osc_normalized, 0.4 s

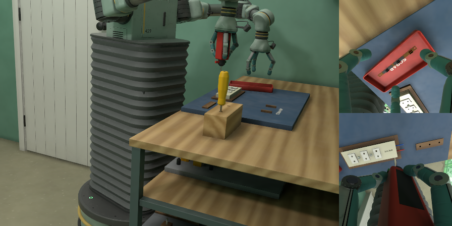R 420 75 999, -2 -5 -100, -39 -92 5, 37, tips 0 -22 144, 29 7 146, -21 16 146. L 393 407 902, 0 0 -100, 95 32 0, 94, tips 0 55 147, 48 -27 147, -47 -27 147. Base. Camera 1322 -1196 1180, -65 71 -27, 72 69 6

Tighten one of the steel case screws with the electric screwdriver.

[-0.080, 0.526, -0.023, 0.002, 0.003, 0.206, 0.70, 0.000, 0.000, 0.000, 0.000, 0.000, 0.000, 0.000, 0.000, 0.000, 0.002, 0.003, -0.005, -0.006, 0.002, -0.001, -0.32, 0.000, 0.000, 0.000, 0.000, 0.000, 0.000, 0.000, 0.000, 0.000, 0.000, 0.000, 0.000]
